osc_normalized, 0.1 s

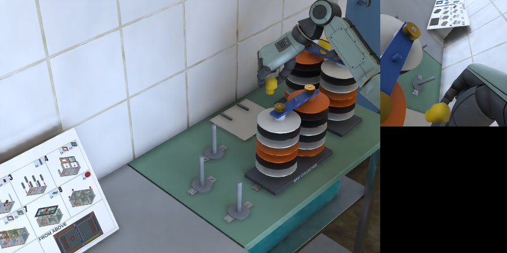R 610 108 226, 34 -7 -94, 19 98 0, 20, tips 20 29 149, 20 81 150, 8 54 76, -14 51 68. Base. Camera -613 1113 1213, 70 -41 -59, -53 -85 -3

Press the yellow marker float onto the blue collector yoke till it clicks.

[-0.124, 0.019, 0.078, 0.000, 0.000, 0.000, 0.93, 0.000, 0.000, 0.000, 0.000, 0.000, 0.000, 0.000, 0.000, 0.000, 0.000, 0.000, 0.000, 0.000, 0.000, 0.000]
